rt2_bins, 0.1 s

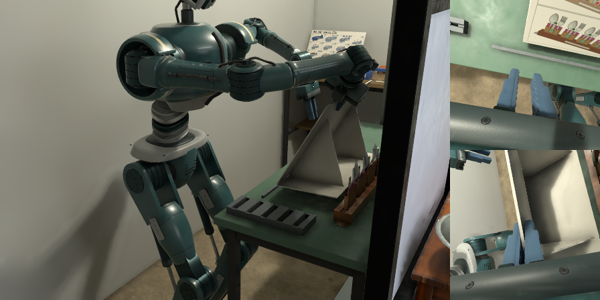R 467 139 279, -40 54 -74, 88 1 -48, 3. L 279 419 150, 27 0 -96, -1 -100 -1, 18. Base. Camera 915 -1136 623, -52 78 -34, 84 55 -1

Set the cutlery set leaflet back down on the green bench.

0 128 127 125 128 128 128 255 128 128 128 128 128 128 212 128 128 128
